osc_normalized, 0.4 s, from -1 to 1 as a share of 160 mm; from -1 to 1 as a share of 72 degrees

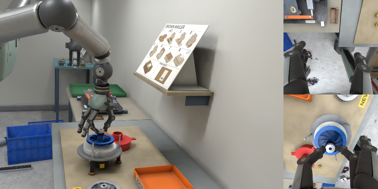R 494 -237 168, 1 -1 -100, -93 -37 0, 20, tips 0 -21 145, 23 82 144, 0 17 146, -23 78 145. L 398 392 322, 0 0 -100, 0 -100 0, 126, tips 0 76 145, 23 -74 147, 0 -74 147, -23 -74 147. Base. Camera 372 -1280 572, 25 94 -23, 97 -24 8

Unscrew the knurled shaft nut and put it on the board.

[0.005, -0.006, 0.000, -0.007, 0.003, 0.679, 0.92, 0.000, 0.000, 0.000, 0.000, 0.000, 0.000, 0.000, 0.000, 0.000, 0.000, 0.000, 0.000, 0.000, 0.000, 0.000, 0.000, 0.000, 0.000, -1.00, 0.000, 0.000, 0.000, 0.000, 0.000, 0.000, 0.000, 0.000, 0.000, 0.000, 0.000, 0.000, 0.000, 0.000, 0.000]
